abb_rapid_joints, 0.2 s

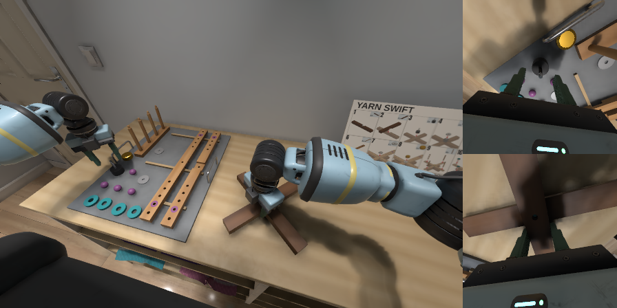R joints 110 14 -92 98 81 -88 -50, 453 -5 35, 1 -1 -100, -71 -70 0, 40. L joints 86 73 -52 83 81 -96 51, 485 557 86, 1 0 -100, 70 -72 1, 56. Torso joints 398. Base. Head 14 43. Camera 198 20 488, 71 17 -68, 24 -97 0
T_ROB_R: MoveAbsJ [109.6,14.1,-92.3,98.3,81.2,-87.7,-49.9], vmax, fine, tool0;
T_ROB_R: g_MoveTo 39.7;
T_ROB_L: MoveAbsJ [85.9,73.3,-51.7,83.4,80.5,-96.1,50.8], vmax, fine, tool0;
T_ROB_L: g_MoveTo 55.6;
Set_torso [398.2];
Set_base [0.0,0.0,0.0];
Set_head [13.8,42.9];

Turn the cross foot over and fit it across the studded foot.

T_ROB_R: MoveAbsJ [109.0,14.0,-92.7,98.1,80.4,-87.3,-49.9], vmax, fine, tool0;
T_ROB_R: g_MoveTo 1.0;
Set_base [0.0,-0.2,0.0];
Set_head [13.6,42.8];
